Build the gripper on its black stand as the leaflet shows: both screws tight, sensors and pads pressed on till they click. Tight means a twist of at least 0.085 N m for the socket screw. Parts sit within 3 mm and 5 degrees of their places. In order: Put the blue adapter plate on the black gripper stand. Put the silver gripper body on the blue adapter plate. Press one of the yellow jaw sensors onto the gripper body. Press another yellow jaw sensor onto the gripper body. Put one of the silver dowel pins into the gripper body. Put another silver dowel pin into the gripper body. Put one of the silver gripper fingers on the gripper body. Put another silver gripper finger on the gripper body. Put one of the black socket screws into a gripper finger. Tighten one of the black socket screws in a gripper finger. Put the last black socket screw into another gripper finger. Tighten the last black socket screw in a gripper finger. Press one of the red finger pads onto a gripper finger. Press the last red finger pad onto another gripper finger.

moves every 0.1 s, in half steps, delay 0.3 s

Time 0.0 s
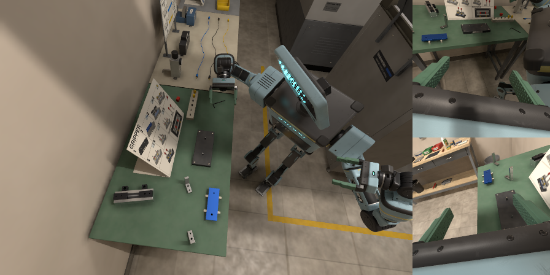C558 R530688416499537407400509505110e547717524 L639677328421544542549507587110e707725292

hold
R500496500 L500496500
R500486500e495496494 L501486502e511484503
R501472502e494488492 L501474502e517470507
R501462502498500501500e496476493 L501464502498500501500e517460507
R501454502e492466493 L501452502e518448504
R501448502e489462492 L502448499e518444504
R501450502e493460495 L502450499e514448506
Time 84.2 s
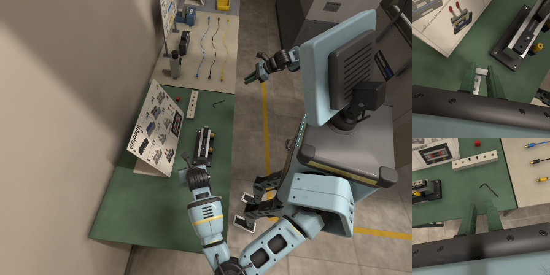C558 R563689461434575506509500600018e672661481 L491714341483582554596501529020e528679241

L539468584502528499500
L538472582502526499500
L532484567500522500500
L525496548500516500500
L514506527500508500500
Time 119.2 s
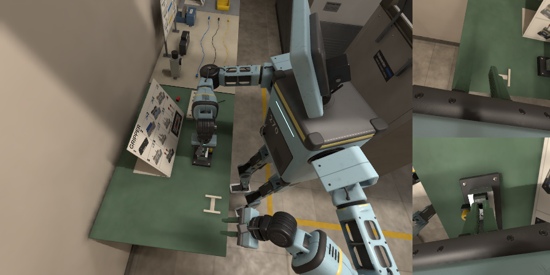C558 R508721366499600501401499514008e513669443 L525689273434574510515500599030e626656228

R497500499499608503500
R497500499498608501500
R497500499500608500500
R497500499500606500500
R497502499501606502500
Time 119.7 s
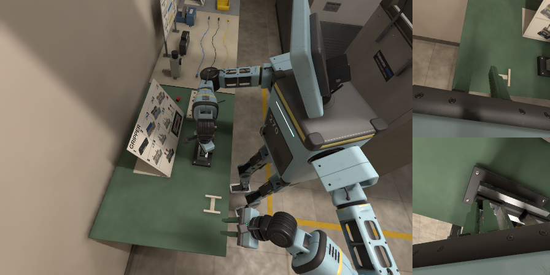C558 R508721366499600501461498592008e514673442 L525689273434574510515500599030e626656228

R497502499501608502500
R497502499500608500500
R498502501500606500500
R498502501501588502500
R498502501501568502500e502504499
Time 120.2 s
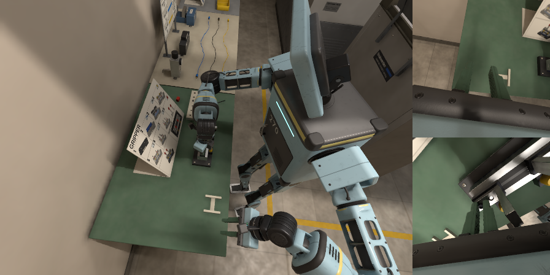C558 R508721366499600501558500581008e515677442 L525689273434574510515500599030e626656228

R498502501500540500500
hold
hold
hold
R498502501500500500510
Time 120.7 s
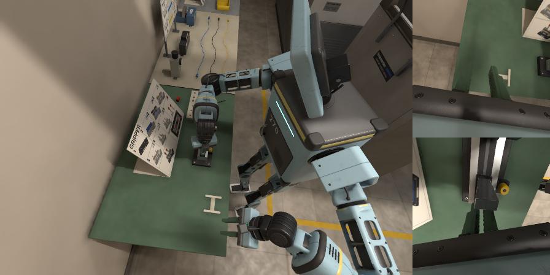C558 R508721366499600501598501522008e516680441 L525689273434574510515500599030e626656228

R498502501500500500507
hold
hold
R500498500500484500500
R500498500500458500500
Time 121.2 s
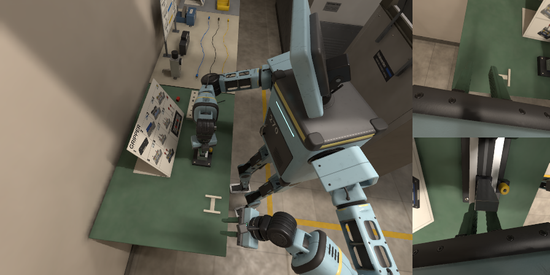C558 R508721366499600501598501521015e516680441 L525689273434574510515500599030e626656228

R500500500500430500500
R500500500500408500500
R500500500500398500500
R502500499500394500500
R499498498500392500500
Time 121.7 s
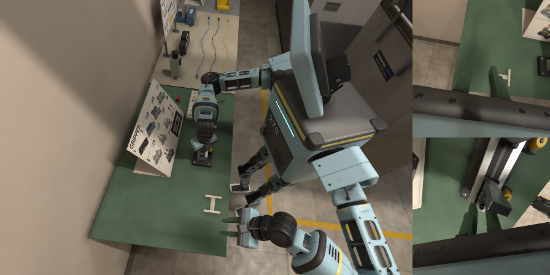C558 R508721366499600501582500557015e515679441 L525689273434574510515500599030e626656228

R500500500500390500500
R500500500500392500500
R500500500500392500500
R500498500500392500500
R500500500499392498500
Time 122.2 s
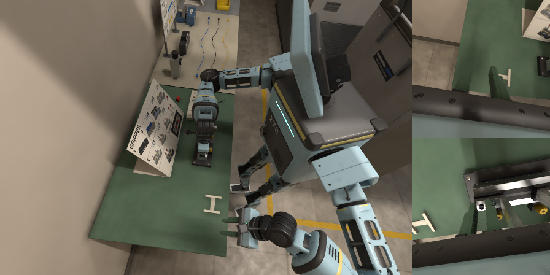C558 R508721366499600501494498600015e514674442 L525689273434574510515500599030e626656228

R500500500499392498500
R500500500500392500500
R500500500500392500500
R500500500500394500500
R500500500500394500500
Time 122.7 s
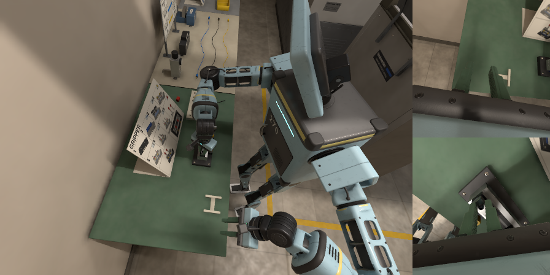C558 R508721366499600501411498546015e513671442 L525689273434574510515500599030e626656228

R500500500500392500500e496482502
R500498500500392500500
R500500500500392500500
R499500498500394500500
R500500500500392500500
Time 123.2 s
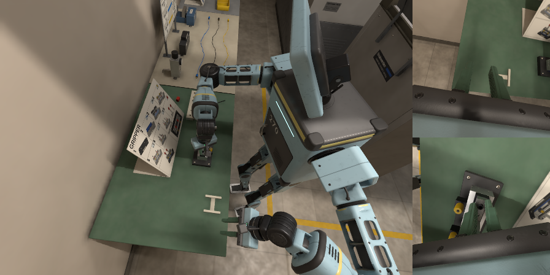C558 R508721366498600501415499448015e513667442 L525689273434574510515500599030e626656228

R500500500500392500500
R500500500500394500500
R500500500502394499500
R500500500502392499500
R500500500500392500500
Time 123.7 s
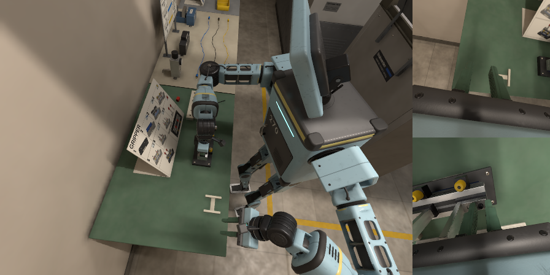C558 R508721366498600501500501400015e512664443 L525689273434574510515500599030e626656227

R500500500500392500500
R500500500500402500500
R500498500500418500500
R500498500500446500500
hold
